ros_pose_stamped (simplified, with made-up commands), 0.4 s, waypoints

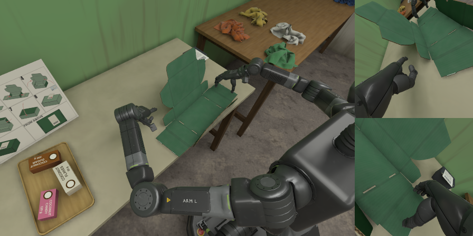R 589 -251 816, 0 1 -100, 86 51 0, 84, tips 15 -3 124, 21 96 125, 4 97 125, -13 97 122, -27 96 106. L 571 293 848, 9 6 -99, -51 86 0, 0, tips 38 -83 86, 27 -143 97, 5 -41 64, -10 -38 58, -21 -38 55. Base. Camera 62 534 1644, 46 -40 -79, -55 -83 10
right_pose: {position: {x: 0.5895, y: -0.2511, z: 0.8159}, orientation: {x: -0.497, y: -0.868, z: -0.003, w: 0.000}}
right_gripper: {position: 0.0842}
right_thumb: {thumb_x: 0.0151, thumb_y: -0.0028, thumb_z: 0.1245}
right_index: {index_x: 0.0210, index_y: 0.0963, index_z: 0.1255}
right_middle: {middle_x: 0.0039, middle_y: 0.0965, middle_z: 0.1252}
right_ring: {ring_x: -0.0126, ring_y: 0.0967, ring_z: 0.1218}
right_little: {little_x: -0.0273, little_y: 0.0965, little_z: 0.1063}
left_pose: {position: {x: 0.5708, y: 0.2933, z: 0.8477}, orientation: {x: -0.262, y: 0.964, z: 0.016, w: 0.048}}
left_gripper: {position: 0.0000}
left_thumb: {thumb_x: 0.0384, thumb_y: -0.0833, thumb_z: 0.0861}
left_index: {index_x: 0.0265, index_y: -0.1434, index_z: 0.0967}
left_middle: {middle_x: 0.0051, middle_y: -0.0405, middle_z: 0.0640}
left_ring: {ring_x: -0.0102, ring_y: -0.0380, ring_z: 0.0584}
left_little: {little_x: -0.0210, little_y: -0.0379, little_z: 0.0545}
base: {forward: 0.0000, left: 0.0000, turn_left: 0.000}

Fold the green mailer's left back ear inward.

right_pose: {position: {x: 0.5868, y: -0.2514, z: 0.8168}, orientation: {x: -0.499, y: -0.867, z: -0.001, w: 0.000}}
right_gripper: {position: 0.0838}
right_thumb: {thumb_x: 0.0149, thumb_y: -0.0021, thumb_z: 0.1249}
right_index: {index_x: 0.0209, index_y: 0.0960, index_z: 0.1254}
right_middle: {middle_x: 0.0044, middle_y: 0.0957, middle_z: 0.1257}
right_ring: {ring_x: -0.0125, ring_y: 0.0964, ring_z: 0.1217}
right_little: {little_x: -0.0276, little_y: 0.0965, little_z: 0.1064}
left_pose: {position: {x: 0.5707, y: 0.2932, z: 0.8472}, orientation: {x: -0.262, y: 0.964, z: 0.015, w: 0.048}}
left_thumb: {thumb_x: 0.0385, thumb_y: -0.0834, thumb_z: 0.0861}
left_index: {index_x: 0.0267, index_y: -0.1442, index_z: 0.0966}
left_middle: {middle_x: 0.0051, middle_y: -0.0406, middle_z: 0.0640}
left_ring: {ring_x: -0.0099, ring_y: -0.0374, ring_z: 0.0589}
left_little: {little_x: -0.0206, little_y: -0.0378, little_z: 0.0547}
base: {forward: 0.0000, left: -0.0003, turn_left: 0.000}
